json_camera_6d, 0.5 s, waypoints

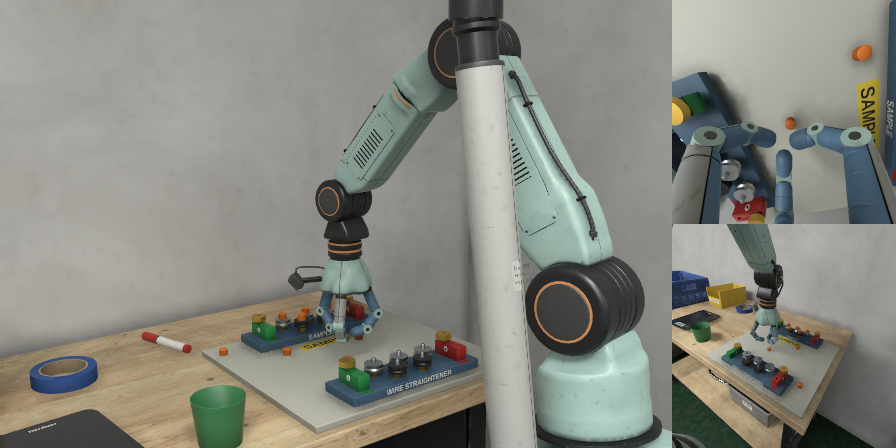R 19 204 1305, 2 98 17, 23 -17 96, 16, tips 0 -18 131, 13 8 130, -13 8 129. Base. Camera 509, -2 -98 -19
{"arm": {"position": [0.019, 0.204, 1.305], "rotation": [-0.974, -0.016, 0.228, 0.227, -0.175, 0.958], "gripper": 0.016, "thumb": [0.000, -0.018, 0.131], "index": [0.013, 0.008, 0.130], "middle": [-0.013, 0.008, 0.129]}, "base": [0.000, 0.000, 0.000]}

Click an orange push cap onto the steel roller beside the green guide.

{"arm": {"position": [0.020, 0.224, 1.318], "rotation": [-0.971, -0.019, 0.240, 0.239, -0.185, 0.953], "gripper": 0.025, "thumb": [0.000, -0.021, 0.133], "index": [0.018, 0.010, 0.133], "middle": [-0.018, 0.010, 0.133]}, "base": [0.000, 0.000, 0.000]}
